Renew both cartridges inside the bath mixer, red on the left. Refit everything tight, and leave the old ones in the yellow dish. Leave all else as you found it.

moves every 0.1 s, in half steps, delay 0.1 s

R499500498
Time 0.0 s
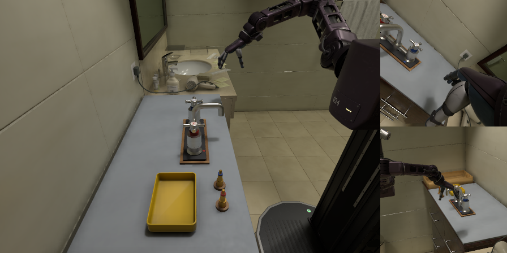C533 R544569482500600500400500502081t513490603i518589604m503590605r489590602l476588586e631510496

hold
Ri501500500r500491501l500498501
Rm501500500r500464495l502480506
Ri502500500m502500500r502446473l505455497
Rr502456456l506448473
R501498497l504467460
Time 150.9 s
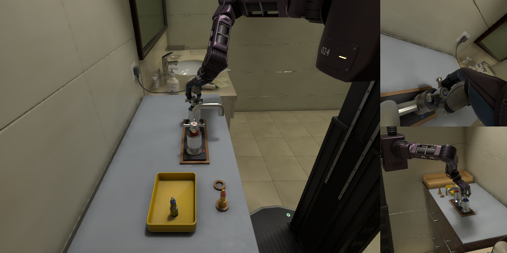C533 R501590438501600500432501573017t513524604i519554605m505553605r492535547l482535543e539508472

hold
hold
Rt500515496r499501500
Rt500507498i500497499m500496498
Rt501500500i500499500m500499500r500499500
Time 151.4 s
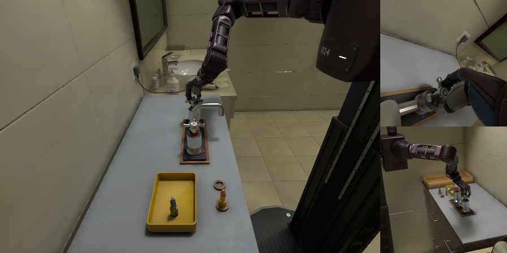C533 R501591438501600500432501573017t513524604i519554605m505553605r492536547l482535543e539508472

Rt500498500i500502500m500502500r501499500
Rt500496500i500505500m500504500
Rt500490500i500511500m500512500r500500501l500500501
Rt500490499i500511500m500514499r500499505l500499504
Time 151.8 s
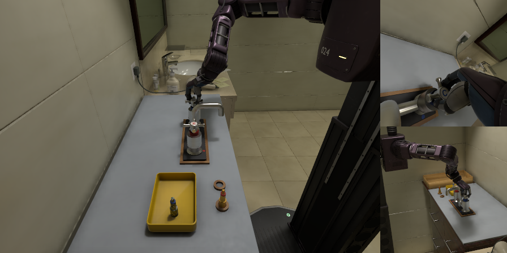C533 R501591438501600500432501573022t513521605i520556605m506555605r492535547l482535543e539508472

R502500499t500493500m500509500
Ri500503500r500499503l501498503
Rr500500502l501499503
Rm500499500
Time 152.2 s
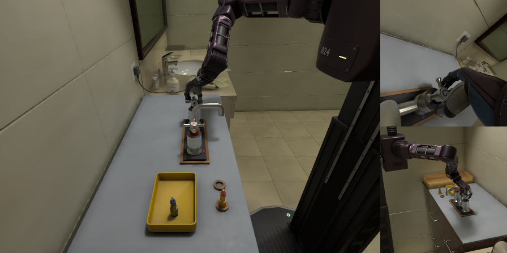C533 R501591438501600500432501573043t513512604i520567605m506567605r492534552l482533547e539508472

R502488499r500500502
R503470501501500502500l500500501
R503460501r500500502l500500501
R504462500501500502500l500500501e509476506
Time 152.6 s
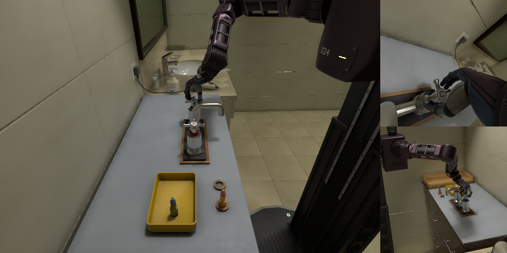C533 R501589439501600500432501573043t513512605i520567605m506567605r492534554l482533549e540507472

R502474499l500500501e501476502
R501486497
hold
hold
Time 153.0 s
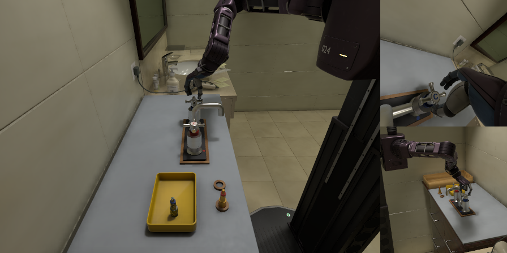C533 R501583439500600500432500573043t513512605i520567605m506567605r492534555l482533550e540502473

hold
hold
Rt513505500i501509500m500504501r499500501
Rt535524494i501522497m500517502r499500516l500499503
Rt544543481i502540487m499536498r497519539l497506524
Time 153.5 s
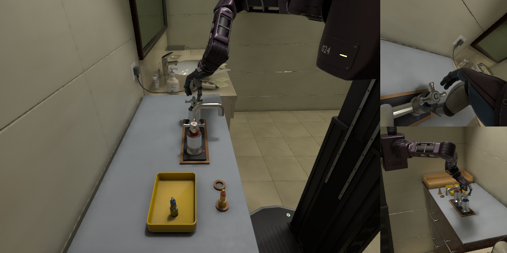C533 R501584439500600500432500573044t520514605i520572605m506569606r492534556l482533550e540503473

Rt532557467i502543478m498551485r494562540l490535537
Rt505555462r494585512l482564521
Rt488538473m499521487r496568489l486564498
Rt487517489m500508493r500525488l494534489
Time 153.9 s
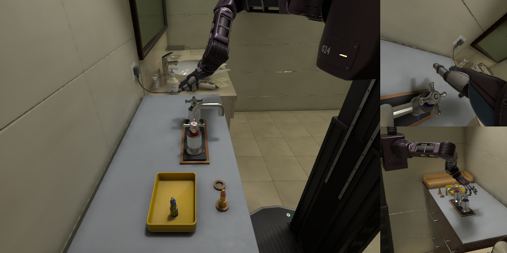C533 R501584439500600500432500573030t560576569i522617585m504621594r485603597l468578587e540503473

Rt493503500i497492508m499499500r501504497l499511492
Rt496489508i492467522m499470514r501480511l500496502
Rt491477511i492439523m500428504r503444509l506468511
Rt482466507i495433512m502421475r505423480l514439496
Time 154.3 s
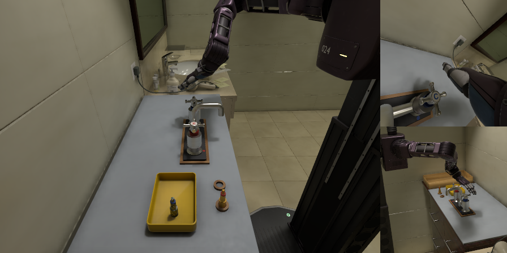C533 R501584439500600500432500573010t547580569i517600599m503606601r486605595l466596578e540503473

Rt473462499i499455502m502446460r505440460l514442473
Ri501479497r503474460l505466467
Rt488485495i500495499m501497489l504491476
Rt495496497i500496499m500499495l503500491
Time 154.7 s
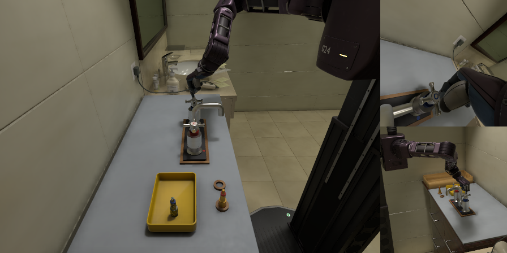C533 R501584439500600500432500573000t522540572i514544606m505537566r492534560l479532556e540503473

R502500499t498499498r500500497l501500496
R502504499t499499499i500497499m500500497
R501510497t499499499r500500499
R501514497t499499499
